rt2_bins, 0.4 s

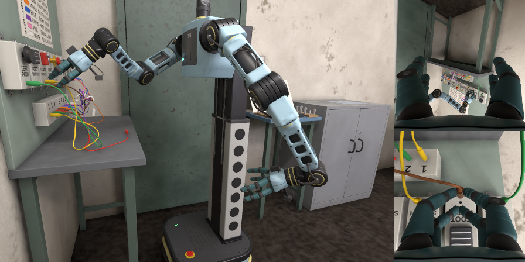R 623 69 1076, 77 -2 -64, 2 100 0, 8, tips 18 -11 130, 19 14 131, -19 5 128, -19 -6 129. L 3 366 724, 64 -67 -39, 68 72 -12, 112, tips 19 66 131, 19 -66 131, -19 -66 131, -19 66 131. Base. Camera 467 991 1101, -36 -90 -24, -93 37 2

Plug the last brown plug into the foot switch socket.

0 144 129 137 129 125 119 255 128 128 128 128 128 128 128 128 128 128 128 128 128 128 128 128 128 128 0 128 128 128 128 128 128 128 128 128 128 128 128 128 128 128
